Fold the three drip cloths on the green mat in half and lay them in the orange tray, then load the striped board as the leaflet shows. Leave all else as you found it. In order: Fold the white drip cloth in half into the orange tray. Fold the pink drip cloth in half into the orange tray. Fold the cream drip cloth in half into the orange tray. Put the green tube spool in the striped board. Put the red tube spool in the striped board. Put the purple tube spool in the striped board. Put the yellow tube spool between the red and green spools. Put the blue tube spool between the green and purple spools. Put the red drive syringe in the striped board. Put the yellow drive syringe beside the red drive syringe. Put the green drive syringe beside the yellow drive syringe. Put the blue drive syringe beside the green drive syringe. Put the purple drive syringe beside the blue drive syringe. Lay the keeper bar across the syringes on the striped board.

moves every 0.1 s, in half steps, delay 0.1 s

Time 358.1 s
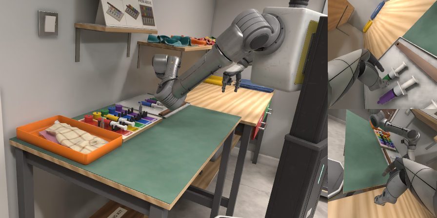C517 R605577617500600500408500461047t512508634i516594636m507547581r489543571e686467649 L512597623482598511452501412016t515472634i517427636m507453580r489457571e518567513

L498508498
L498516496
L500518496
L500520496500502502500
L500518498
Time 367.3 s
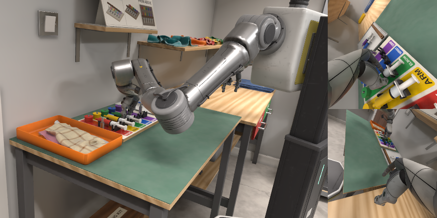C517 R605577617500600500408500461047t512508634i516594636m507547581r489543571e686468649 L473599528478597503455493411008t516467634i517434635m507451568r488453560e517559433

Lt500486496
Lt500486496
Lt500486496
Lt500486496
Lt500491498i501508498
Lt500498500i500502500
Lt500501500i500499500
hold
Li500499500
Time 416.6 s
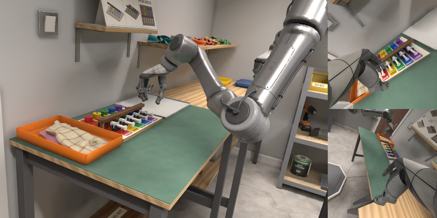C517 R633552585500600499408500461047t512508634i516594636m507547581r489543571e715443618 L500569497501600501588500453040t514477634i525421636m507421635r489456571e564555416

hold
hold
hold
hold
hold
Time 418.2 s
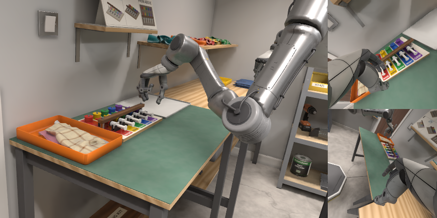C517 R634552585500600500408500461047t512508634i516594636m507547581r489543571e715443617 L500569497501600501588500453040t514477634i525421636m507421635r489456571e564555415

done
